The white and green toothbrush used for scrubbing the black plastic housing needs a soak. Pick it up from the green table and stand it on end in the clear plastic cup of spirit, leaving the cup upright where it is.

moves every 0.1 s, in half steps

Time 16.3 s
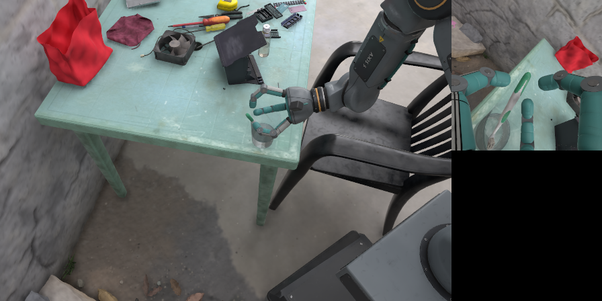C559 R516664373405532500494482598046t500466635i525515634m475515634e581568357

R512468499t500496503
R518458501
R527448501
R538440502m499500500
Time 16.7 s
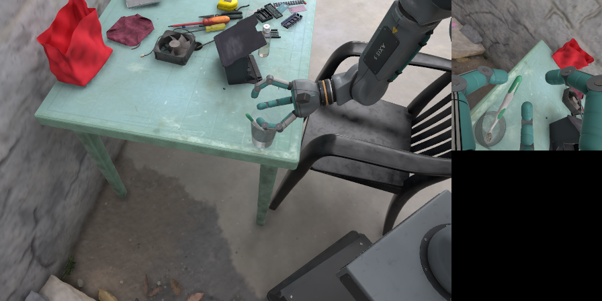C559 R518658373405532500494482598055t500464637i531518637m470518637e585562354

R549436501
R556438501
R556446501
R552454501
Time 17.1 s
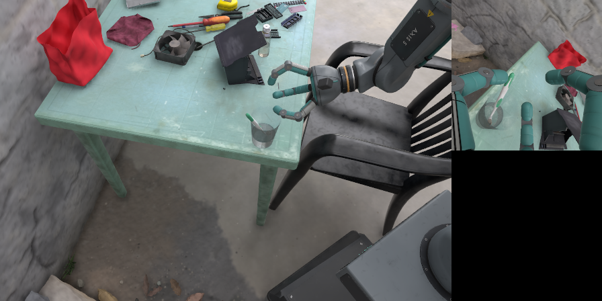C559 R528647373405532500494482598056t500464637i531518637m469518637e593553349

R543464500
R532472499
R521484500
hold
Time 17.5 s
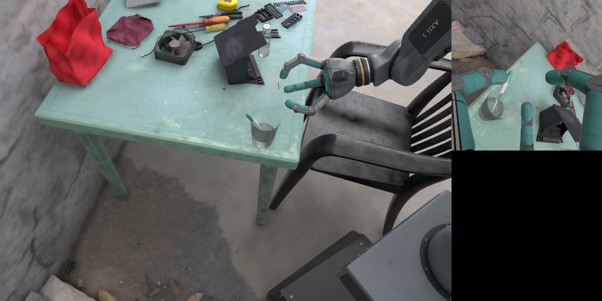C559 R534642373405532500494482598056t500464637i531518637m469518637e598549346

hold
R500498500
hold
hold
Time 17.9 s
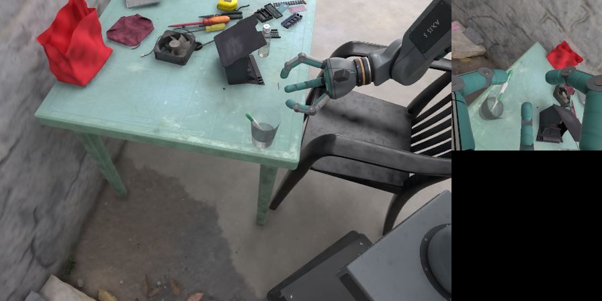C559 R534642373405532500494482598056t500464637i531518637m469518637e599549346

hold
hold
hold
hold
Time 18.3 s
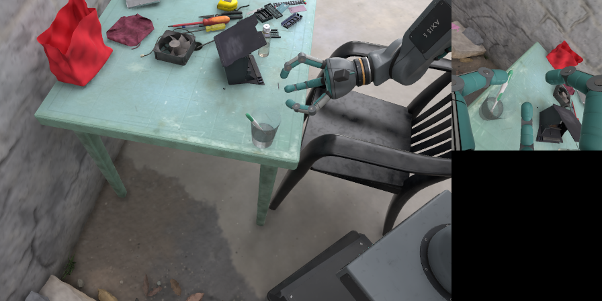C559 R534642373405532500494482598056t500464637i531518637m469518637e599549346

done
